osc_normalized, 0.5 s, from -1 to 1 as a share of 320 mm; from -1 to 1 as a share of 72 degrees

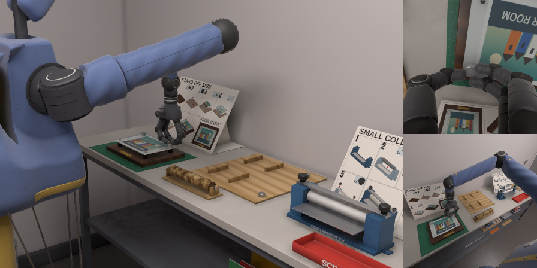R 718 86 60, 0 0 -100, -3 100 0, 10, tips 0 -19 158, 15 18 160, -15 10 160. Camera -678 -1639 766, 64 71 -29, 74 -67 1

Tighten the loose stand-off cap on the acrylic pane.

[-0.011, -0.003, -0.002, -0.005, 0.002, -0.740, 1.00, 0.000, -0.003, 0.003, 0.000, 0.003, 0.003, 0.000, 0.003, 0.003]
